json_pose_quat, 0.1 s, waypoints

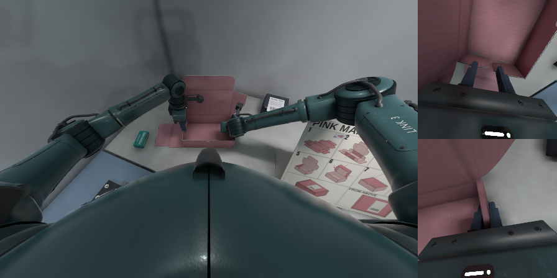R 537 -112 27, 62 -6 -78, -3 -100 6, 12. L 517 114 75, 5 -1 -100, -100 -2 -5, 41. Base. Head 0 56. Camera 96 0 569, 56 0 -83, 0 -100 0
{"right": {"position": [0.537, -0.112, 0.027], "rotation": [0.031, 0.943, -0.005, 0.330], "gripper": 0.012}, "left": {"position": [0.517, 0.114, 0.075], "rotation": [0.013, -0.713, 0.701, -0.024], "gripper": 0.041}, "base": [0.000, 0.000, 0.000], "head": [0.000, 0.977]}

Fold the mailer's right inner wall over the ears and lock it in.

{"right": {"position": [0.539, -0.120, 0.002], "rotation": [0.043, 0.935, -0.005, 0.351], "gripper": 0.010}, "left": {"position": [0.515, 0.114, 0.063], "rotation": [0.005, -0.713, 0.701, -0.014], "gripper": 0.043}, "base": [-0.001, 0.000, 0.000]}
